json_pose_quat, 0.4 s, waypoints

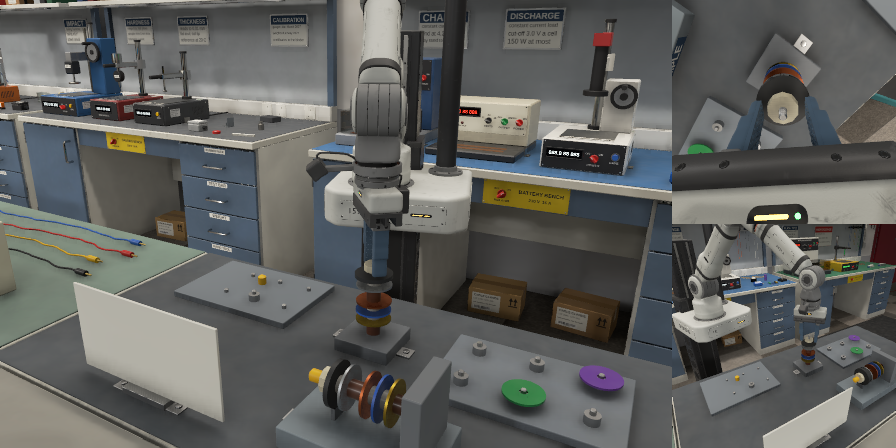R 636 91 142, 0 0 -100, -91 -41 1, 42. Base. Camera 1400 225 466, -92 -23 -32, -25 97 0
{"arm": {"position": [0.636, 0.091, 0.142], "rotation": [0.003, 0.840, -0.542, -0.001], "gripper": 0.042}, "base": [0.000, 0.000, 0.000]}

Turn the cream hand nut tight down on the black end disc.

{"arm": {"position": [0.636, 0.091, 0.143], "rotation": [0.003, 0.993, -0.115, 0.000]}, "base": [-0.001, 0.000, 0.000]}
